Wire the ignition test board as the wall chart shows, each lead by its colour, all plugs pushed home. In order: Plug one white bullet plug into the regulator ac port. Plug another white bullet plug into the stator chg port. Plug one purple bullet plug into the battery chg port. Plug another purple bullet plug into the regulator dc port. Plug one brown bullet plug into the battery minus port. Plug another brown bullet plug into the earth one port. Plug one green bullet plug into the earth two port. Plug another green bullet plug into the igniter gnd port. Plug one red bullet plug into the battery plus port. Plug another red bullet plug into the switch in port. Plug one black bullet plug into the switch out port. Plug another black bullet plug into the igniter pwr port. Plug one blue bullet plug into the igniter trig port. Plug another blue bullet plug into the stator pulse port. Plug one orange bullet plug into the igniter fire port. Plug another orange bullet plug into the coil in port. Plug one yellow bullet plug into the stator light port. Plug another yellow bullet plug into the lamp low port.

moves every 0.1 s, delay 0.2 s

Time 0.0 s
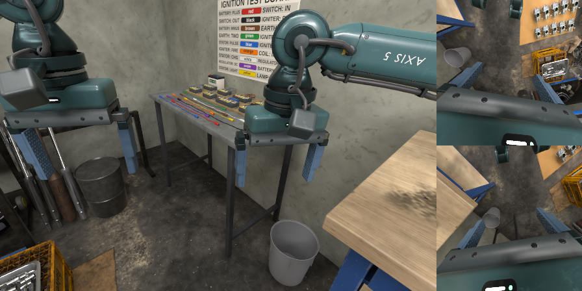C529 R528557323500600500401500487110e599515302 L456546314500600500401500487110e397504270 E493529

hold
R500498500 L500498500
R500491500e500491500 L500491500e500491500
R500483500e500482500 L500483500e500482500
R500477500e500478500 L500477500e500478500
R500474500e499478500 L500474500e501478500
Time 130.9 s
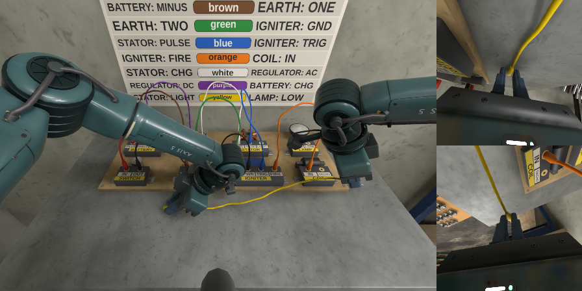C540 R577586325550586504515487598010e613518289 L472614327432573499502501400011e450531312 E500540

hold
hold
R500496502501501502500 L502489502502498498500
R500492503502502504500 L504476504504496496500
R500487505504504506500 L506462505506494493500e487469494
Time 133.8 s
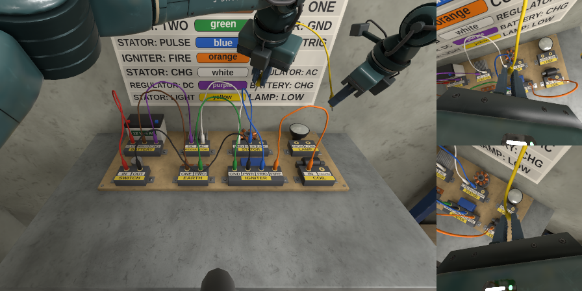C540 R577564373476586545575487564010e622525281 L529551375504586551589520459010e466508303 E500540

R501531513506506509500 L513545512509492490500
R500535507505505507500e504514498 L506552507507494491500
R499537503504503506500e504513497 L501554503505495493500e497524509
R499535502503503505500 L499551501505495494500e495529509
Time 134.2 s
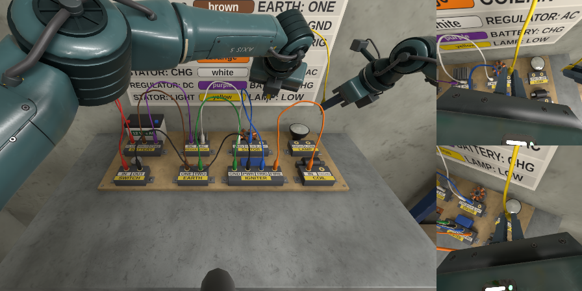C540 R577574382468577555582494556010e623532282 L538565382509576564596510475010e471516305 E500540

R500534501502503505500 L499547500504496494500e497531509
R500529501502502504500 L500540500503497495500e498529506
R500524501502501503500 L500532500503497497500e498527503
R500518500 L500521500
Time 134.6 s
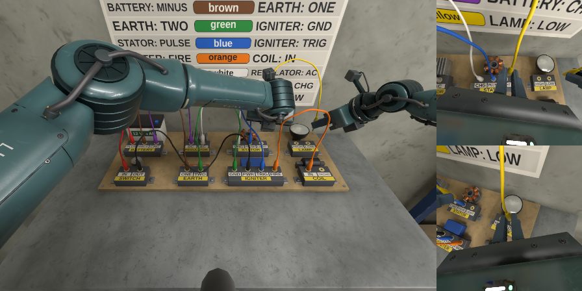C540 R577590383465572560585499552010e624538281 L538588384511570571598502483010e470528308 E500540

R500512500 L500513500
R500506500 L500506500
hold
hold
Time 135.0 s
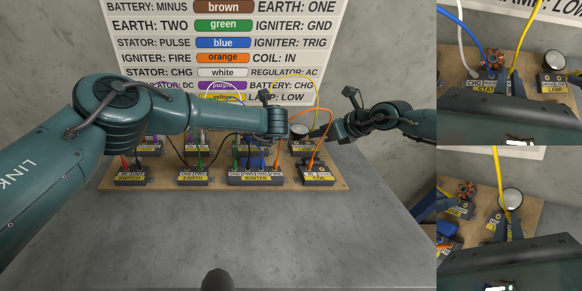C540 R577598383463570561586500551010e624541282 L538598384511568573599500486010e470536309 E500540

hold
R500500499 L500501500
R500502499 L500503500
R500506500 L500506500
R500509500 L500508500
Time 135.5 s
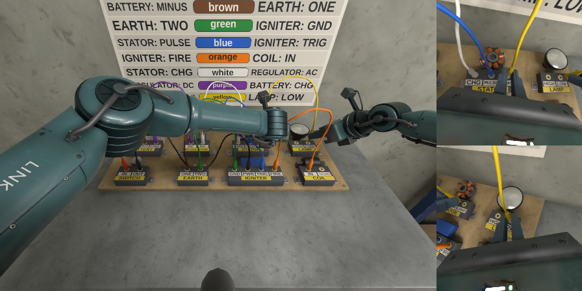C540 R577599383463570561586500551010e624542282 L538599384511568573599500486010e470537309 E500540

L500507499
hold
hold
L500502500
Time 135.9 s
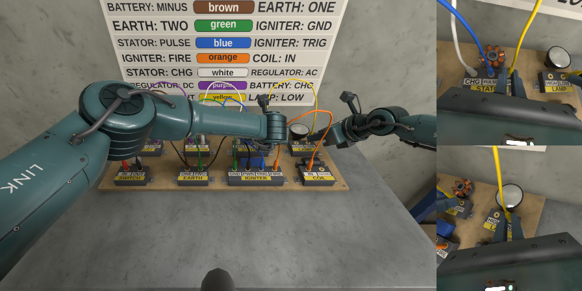C540 R577601383463570562586500551010e624543282 L538601384511567573599500486010e471538309 E500540

R500503500 L500503500
R500508500499500499500 L500508500499500500500
R500514500498500499500 L500514500498500500500
R500517500e497503503 L500518500e501515500
R500520499497500499500e496504505 L500521500497500500500e500519500
